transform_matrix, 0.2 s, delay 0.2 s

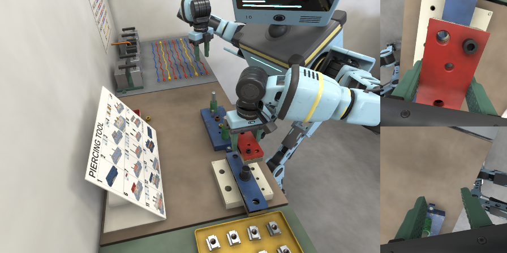R 317 -264 215, 0 1 -100, -99 -16 0, 49. L 517 257 174, 0 1 -100, 93 -36 0, 56. Camera 885 596 681, -36 -66 -66, -85 53 -7
right matrix: 0.158 -0.987 0.002 0.317 -0.987 -0.158 0.008 -0.264 -0.007 -0.003 -1.000 0.215; gripper: 0.049
left matrix: 0.360 0.933 -0.001 0.517 0.933 -0.360 0.011 0.257 0.010 -0.004 -1.000 0.174; gripper: 0.056

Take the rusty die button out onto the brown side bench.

right matrix: 0.068 -0.998 0.007 0.342 -0.998 -0.068 0.008 -0.197 -0.008 -0.007 -1.000 0.200; gripper: 0.044
left matrix: 0.360 0.933 0.000 0.516 0.933 -0.360 0.011 0.257 0.010 -0.003 -1.000 0.179; gripper: 0.046
